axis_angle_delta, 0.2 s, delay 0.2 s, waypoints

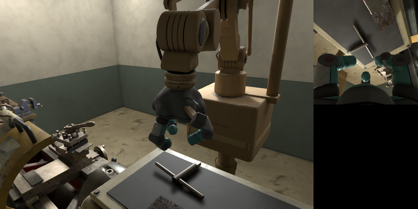R 722 157 1404, -1 -8 -100, 39 -92 7, 45, tips 0 -33 110, 28 16 110, -28 16 110. Camera 1040 386 1623, -70 -63 -34, -65 76 -5

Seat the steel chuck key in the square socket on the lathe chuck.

position: 0.1 0.0 -0.5; rotation: -0.31 -0.05 -0.95 1.3; thumb: 0.0 0.0 0.0; index: 0.0 0.0 0.0; middle: 0.0 0.0 0.0
